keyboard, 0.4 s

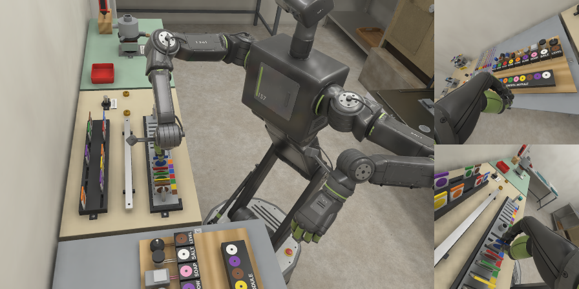R -113 849 852, -1 100 4, -20 -4 98, 0, tips 15 39 124, 24 52 126, 6 54 125, -10 43 56, -22 42 51. L 275 741 502, -1 100 0, 75 1 66, 0, tips 15 -42 124, 24 -50 125, 6 -50 125, -10 -42 60, -22 -40 55. Base. Camera 947, 6 67 74, 100 -9 0

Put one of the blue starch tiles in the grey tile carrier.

R> a2 f13 w1 e4 thumb 1 -5 2 index 1 2 2 middle 0 2 0 ring 0 0 1
